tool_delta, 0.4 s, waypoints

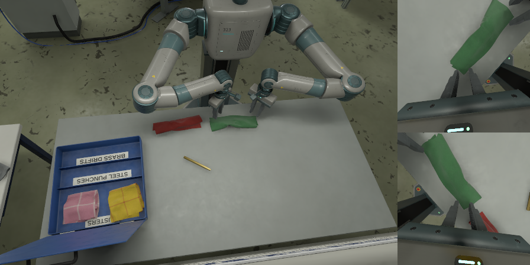R 138 1094 667, 2 100 -5, -60 -3 -80, 32. L 339 1094 681, -1 100 -6, -77 3 63, 31. Base. Camera 2045, 3 89 45, 100 -4 0

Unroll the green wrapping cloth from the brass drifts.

R497498515497505547497 L499501516504506459500 B500500500
